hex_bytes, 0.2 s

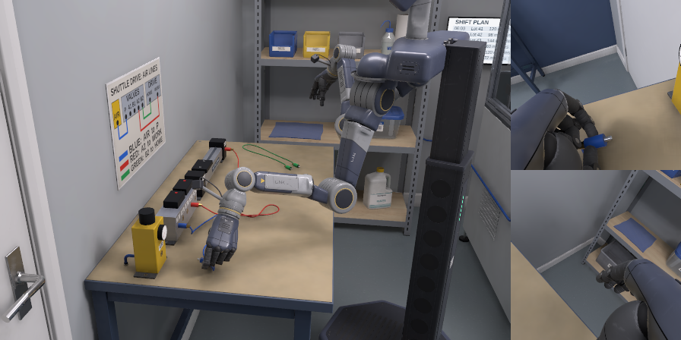R 251 497 1958, -20 98 -4, -22 0 97, 96, tips 15 -12 123, 21 106 124, 4 106 125, -13 107 122, -28 104 102. L -129 708 1077, -36 93 0, 0 0 100, 0, tips 11 -38 104, 19 -58 107, 7 -45 63, -10 -43 56, -22 -42 50. Base. Camera 725, 0 38 92, 100 0 0

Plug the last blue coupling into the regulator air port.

8008008008008008000008008008008008008008008008008008008008008008008788098B07F58177FFFEA800800800800800800800800800800800800800800800800800800
